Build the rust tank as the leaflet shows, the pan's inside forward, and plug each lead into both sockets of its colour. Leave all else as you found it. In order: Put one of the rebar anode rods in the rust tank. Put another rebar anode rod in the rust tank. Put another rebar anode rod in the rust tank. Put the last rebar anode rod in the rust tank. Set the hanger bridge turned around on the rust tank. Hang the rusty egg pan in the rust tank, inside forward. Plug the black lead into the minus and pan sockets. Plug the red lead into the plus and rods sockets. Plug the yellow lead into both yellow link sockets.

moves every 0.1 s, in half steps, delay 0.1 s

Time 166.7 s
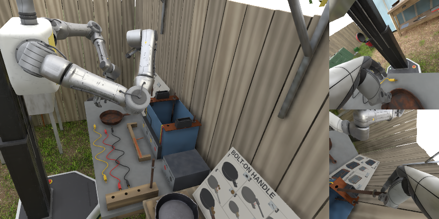C531 R493607554562575522470497595000t517540633i518560635m507549568r489547560e480612448 L410691568500600500555500584045t514480634i525419635m506418635r489418631e381590641

R494540519
R496530507
R496518502
R498510499500500500500
hold
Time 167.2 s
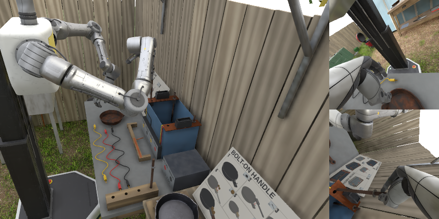C531 R492616560563575522470497595000t517540633i518560635m507549568r489547560e477617451 L410691568500600500555500584045t514480634i525419635m506418635r489418631e381590641

hold
R497498497
hold
hold
hold
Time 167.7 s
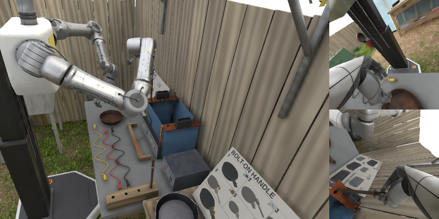C531 R492617560563575522470497595000t517540633i518560635m507549568r489547560e477618451 L410691568500600500555500584045t514480634i525419635m506418635r489418631e381590641

R498496496
R498496493
hold
hold
hold
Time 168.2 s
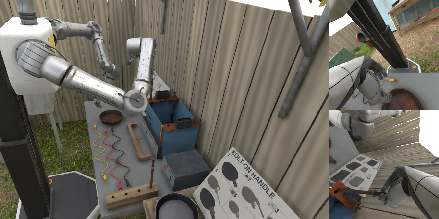C531 R492617559563575522470497595000t517540633i518560635m507549568r489547560e477618450 L410691568500600500555500584045t514480634i525419635m506418635r489418631e381590641

R498498496
hold
R501496493
R504496493
R504498493
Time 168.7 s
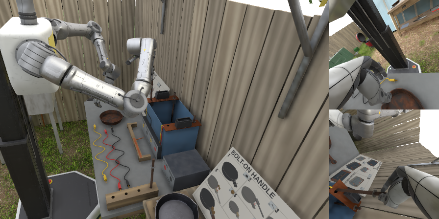C531 R492617559563575522470497595000t517540633i518560635m507549568r489547560e477618450 L410691568500600500555500584045t514480634i525419635m506418635r489418631e381590641

R503498490
R502500491
R501502493
R500504494
R500504494
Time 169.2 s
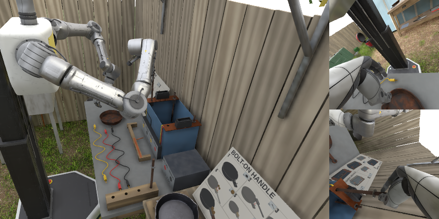C531 R494617558563575522470497595000t517540633i518560635m507549568r489547560e477619449 L410691568500600500555500584045t514480634i525419635m506418635r489418631e381590641

R498504496
hold
hold
hold
R500514497
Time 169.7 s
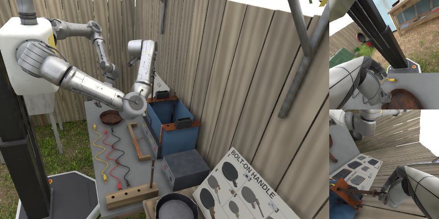C531 R494618557563575522470497595000t517540633i518560635m507549568r489547560e477619448 L410691568500600500555500584045t514480634i525419635m506418635r489418631e381590641

R500536497
R497562497
R497580497e477540481
R497596497500500500500
R498602496
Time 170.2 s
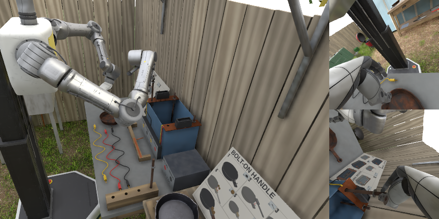C531 R494634557563575522470497595000t517540633i518560635m507549568r489547560e473626445 L410691568500600500555500584045t514480634i525419635m506418635r489418631e381590641

R497602497
R497598497500500500500e468540486
R498584496
R498564496
R498546496
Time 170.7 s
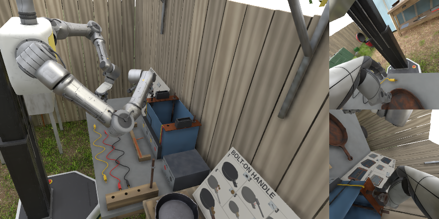C531 R494659557562575521470497595000t517540633i518560635m507549568r489547560e464638441 L410691568500600500555500584045t514480634i525419635m506418635r489418631e381590641

R498528496
R498514496
hold
hold
Rt506528488i505473487
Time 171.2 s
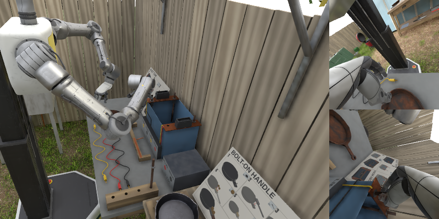C531 R494665557562575522470497595000t517540633i518561635m507549568r489547560e461641440 L410691568500600500555500584045t514480634i525419635m506418635r489418631e381590641

R500496497t502510497i501490497
Rt500499500i501500500
R497492497i501500500
R494480495i500500499
R488464492t500499500i500500499
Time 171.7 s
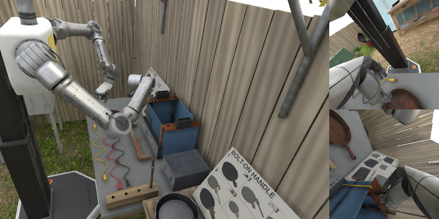C531 R494664557562575522470497595001t517539633i518563636m507549568r489547560e461641440 L410691568500600500555500584045t514480634i525419635m506418635r489418631e381590641

R480440486t499497500i499502499e520478498
R475422474t499493500i499507500m500499503r500499503e526470491
R478428445498496499500t499493501m500499504r500497506
R486448415498494499500m500499508r500497507
R494472395500494500500i499502501m500500505r500498507
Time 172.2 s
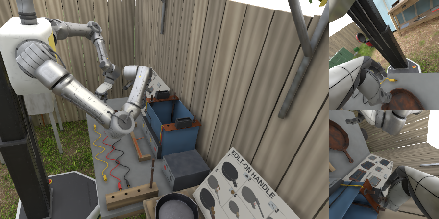C531 R489648549563575523468498595010t516532634i517569635m507548571r489545564e465636436 L410691569500600500555500584045t514480634i525419635m506418635r489418631e381590641

R500492385500494500500m500500505r500499505e487482389
R503502385498494499500e480476381
R503502385498494499500m500500502e472470382
R503502385498494499500m500500502r500500501e465466381
R503504385500494500500m500500502e458460383
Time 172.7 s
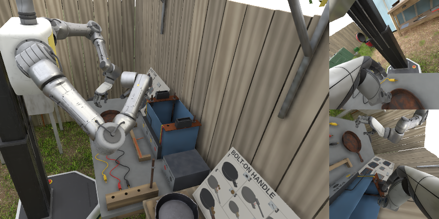C531 R489646520562574526463498593012t515531634i516571636m507547577r489543571e461631406 L411691568500600500555500584045t514480634i525419635m506418635r489418631e381590641

R505504386500494500500m500500502e452452386
R505502386498494499500m500500502
R503502385500494497500
R503504385500494497500
R503504385498494499500
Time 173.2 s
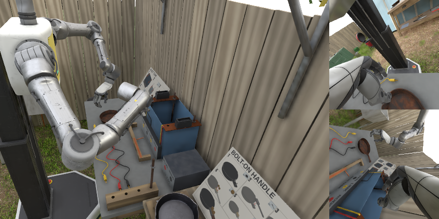C531 R490647491561573530457499590012t515531634i516570636m507547580r489543571e447618376 L411691568500600500555500584045t514480634i525419635m506418635r489418631e381590641

R505504386498494499500
R505504386500494497500
R505504386500494497500
R505504386500494497500e416494460
R505504386500494497500e419502468
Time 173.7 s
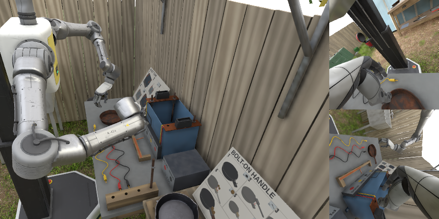C531 R491648461560572534451499587012t515531634i516570636m507547580r489543571e425607357 L411691568500600500555500584045t514480634i525419635m506418635r489418631e381590641

R503506388500496497500e427506478
R505510389497496497500
R511522394497496497500
R518536405
R520550420498500499500
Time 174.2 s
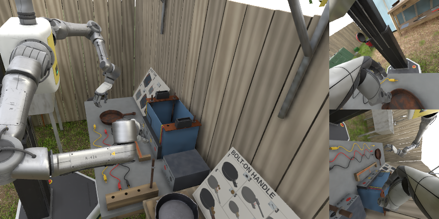C531 R493651433559571538446500584012t515531634i516570636m507547580r489543571e407608352 L410691568500600500555500584045t514480634i525419635m506418635r489418631e381590641

R523556436498500499500
R519548456
R513534472
R503518487
hold
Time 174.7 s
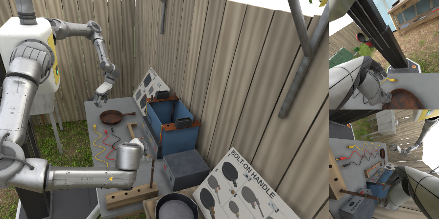C531 R498663420560571538446500584012t515531634i516570636m507547580r489543571e405615354 L411691568500600500555500584045t514480634i525419635m506418635r489418631e381590641

R497498500
hold
hold
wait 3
R496498505
hold
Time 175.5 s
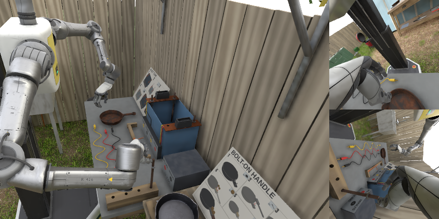C531 R498663419560571537446501584012t515531634i516570636m507547580r489543571e405615354 L411691568500600500555500584045t514480634i525419635m506418635r489418631e381590641

hold
hold
R503506505
R509518511
R517526514
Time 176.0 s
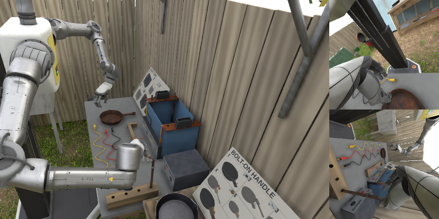C531 R498664420560571537446501584012t515531634i516570636m507547580r489543571e405615354 L411691568500600500555500584045t514480634i525419635m506418635r489418631e381590641

R518528516
R514526514
R509520511
R505510507500500500500
hold
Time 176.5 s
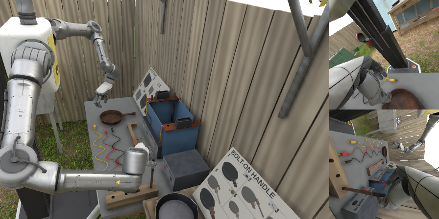C531 R503671423560571537446501584012t515531634i516570636m507547580r489543571e410620358 L411691568500600500555500584045t514480634i525419635m506418635r489418631e381590641

hold
hold
Rt501503500i501495500
Rt501505500i501493500
Ri501493500
Rt501504500i501493500
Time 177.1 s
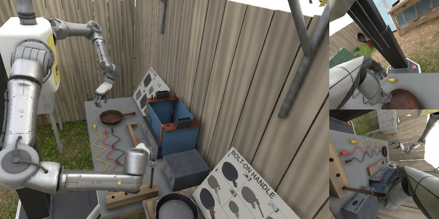C531 R503672424559571537446501584007t516533634i517567636m507547580r489543571e410621358 L411691568500600500555500584045t514480634i525419635m506418635r489418631e381590641

Rt500504500i500494500
Rt501504500i501493499
Rt500507498i501491497
Rt502522491i504477489m500500497r500501497
Rt504536482i507466480r500500497
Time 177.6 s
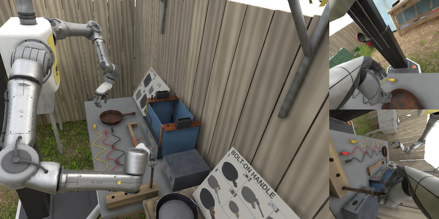C531 R503672424559571537446501584001t516536635i518560636m507547580r489543571e410621358 L411691568500600500555500584045t514480634i525419635m506418635r489418631e381590641

Rt505539480i507463478m500500496r500500497
Rt505539481m500500497r500500497
Rt505538481m500500497r500500497
Rt505538481i508463478m500500497r500500497
Rt505538481m500500497r500501497
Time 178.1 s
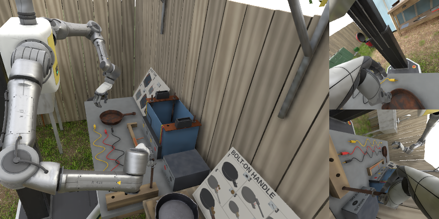C531 R503672424559571537446500584000t517538634i518559635m507547575r489544566e410621358 L411691568500600500555500584045t514480634i525419635m506418635r489418631e381590641

Rt505538481m500500497r500501497
R497496500t505538481m500500497r500501497
R497494500t505538481m500500497r500501497
R497486500t505538481m500500497
R496478502t505538481i508463478m500501497r500501499
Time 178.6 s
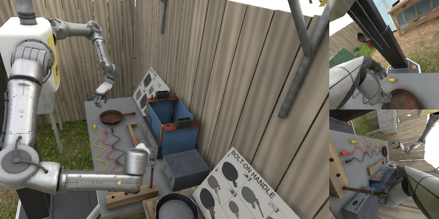C531 R503672424559571537446501584000t517538634i518559635m507547570r489545562e410621358 L411691568500600500555500584045t514480634i525419635m506418635r489418631e381590641

R496468502t505538481r500501499
R497456500t505538481
R499442502t505538481
R497430503t505538481e508470488
R496422507t505538481
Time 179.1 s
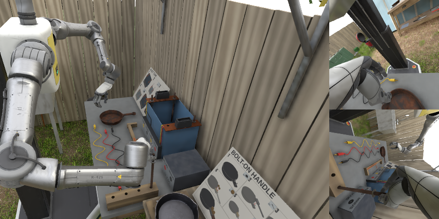C531 R503662424559571537446501584000t517538634i518559635m507549568r489546560e411615355 L411691568500600500555500584045t514480634i525419635m506418635r489418631e381590641

R498414514t505538481
R499410526t505538481
R499408538t505538480
R499410551t505538480
R499410562t505538481
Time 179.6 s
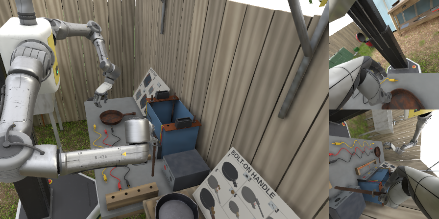C531 R503641429559571537446501584000t517538634i518559635m507549568r489546560e414603352 L411691568500600500555500584045t514480634i525419635m506418635r489418631e381590641

R499412572t504537481
R499416578t504537481
R500420581502498501500t504537481e560462519
R500422584t504537481
R504426588t504537481
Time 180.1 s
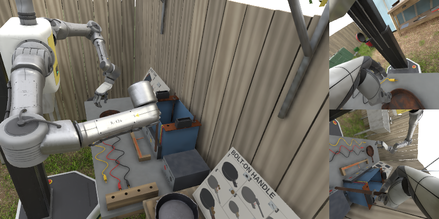C531 R504619448559572537446501584000t517538634i518559635m507549568r489546560e427590354 L411691568500600500555500584045t514480634i525419635m506418635r489418631e381590641

R509432589t504537481
R516442592t504537481
R525454594t504537481e590506563
R530472594t504537481e588520569
R535490592t504537481e583530575
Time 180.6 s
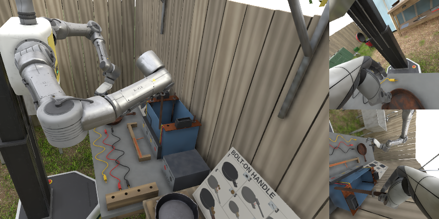C531 R509603471559572537446501584000t517538634i518559635m507549568r489546560e448583365 L411691568500600500555500584045t514480634i525419635m506418635r489418631e381590641

R535506582t504537481
R531522568t504537481
R525534550t504537481
R518538534t504537481
R512536520t504537481
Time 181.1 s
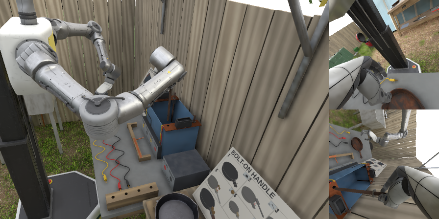C531 R518607491558572537446500584000t517538634i518559635m507549568r489546560e463590381 L411691568500600500555500584045t514480634i525419635m506418635r489418631e381590641

R507530511t504537481
R502520504t504537481
R499508502t504537481
R497502500t504537481
Rt504537481
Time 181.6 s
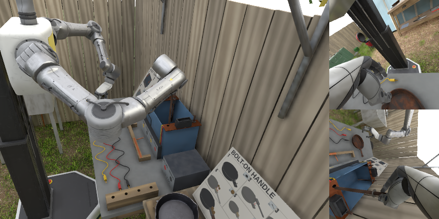C531 R521614494559572538446500584000t517538634i518559635m507549568r489546560e465595384 L411691568500600500555500584045t514480634i525419635m506418635r489418631e381590641

Rt504537481
Rt504537481
Rt504537481
Rt504537481
R496498502t504537481
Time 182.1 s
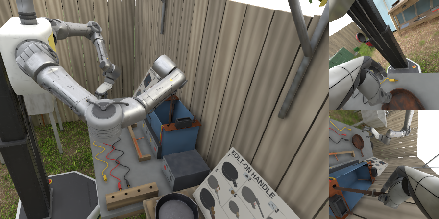C531 R521614494559572538446500584000t517538634i518559635m507549568r489546560e465595384 L411691568500600500555500584045t514480634i525419635m506418635r489418631e381590641

R494500500t504537481
R493502502t504537481
R493504502t504537481
R493506502t504537481
R492508501t504537481
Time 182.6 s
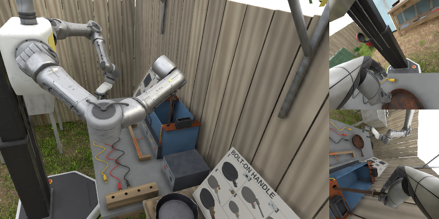C531 R520615494559572538446500584000t517538634i518559635m507549568r489546560e465595384 L411691568500600500555500584045t514480634i525419635m506418635r489418631e381590641

R493508499t504537481
R494508500t504537481
R497506500t504537481
R497504500t504537481
R497498500t504537481
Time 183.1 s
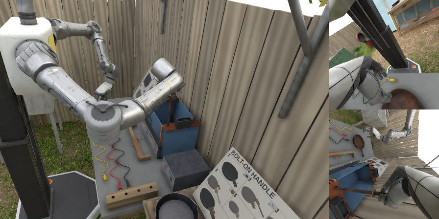C531 R519617494559571538446500584000t517539634i518559635m507549568r489546560e464596384 L411691568500600500555500584045t514480634i525419635m506418635r489418631e381590641

Rt504537481
Rt504537481
Rt504537481
Rt504537481
Rt504537481i508462477
Rt503537481
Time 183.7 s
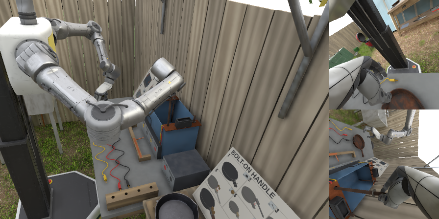C531 R519617494559572538446500584000t517539634i518559635m507549568r489546560e464596384 L411691568500600500555500584045t514480634i525419635m506418635r489418631e381590641

R497494500t503537481
R497492500t503537481
R497492503t503537481
R498496506t503537481
R496502505t503537481
R496504502t503537481
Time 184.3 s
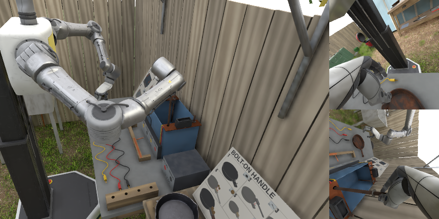C531 R519617495559572538446500584000t517538634i518559635m507549568r489546560e465596384 L411691568500600500555500584045t514480634i525419635m506418635r489418631e381590641

R497506500t503537481
R497504500t503537481
R497502500t503537481
Rt503537481
Rt503537481
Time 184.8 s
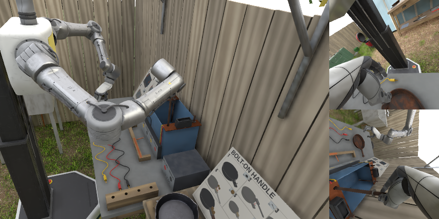C531 R519619495559572538446500584000t517538634i518559635m507549568r489546560e464597384 L411691568500600500555500584045t514480634i525419635m506418635r489418631e381590641

Rt503537481
R496498499t503537481
R496510499t503537481
R497528497t503537481
R498554496502502501500t503537481
R498576496t503537481
